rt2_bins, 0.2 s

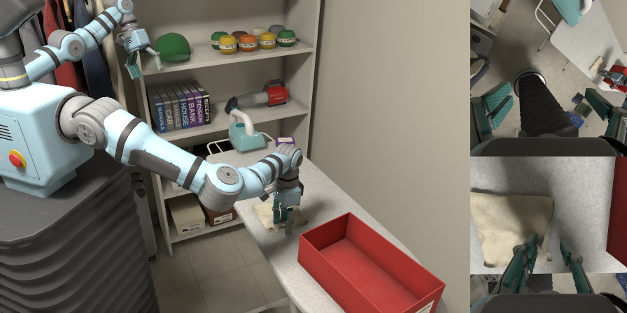R 300 -563 910, 0 0 -100, -72 -69 0, 42. L 520 17 1235, -8 -34 -94, -12 -93 35, 120. Camera -481 -766 1624, 78 36 -52, 40 -92 -3

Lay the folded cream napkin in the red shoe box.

0 122 118 135 128 128 125 166 128 128 128 128 128 128 0
